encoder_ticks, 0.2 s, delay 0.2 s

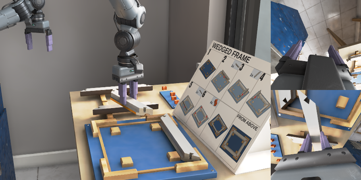R joints 73 110 -115 112 -50 -8 33, 165 -575 865, 0 0 -100, -81 58 1, 31. L joints 21 -11 -33 92 6 -115 29, 462 -27 940, 0 0 -100, 0 -100 0, 94. Torso joints 480. Base. Camera -916 -1002 1317, 88 33 -34, 34 -94 -1
2882,3302,742,3323,1478,1953,2422,31,2285,1923,1668,3091,2121,738,2378,94,480,0,0,2048

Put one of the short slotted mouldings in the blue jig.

2825,3345,755,3311,1524,1981,1977,0,2287,1922,1668,3092,2121,736,2379,94,478,0,0,2048
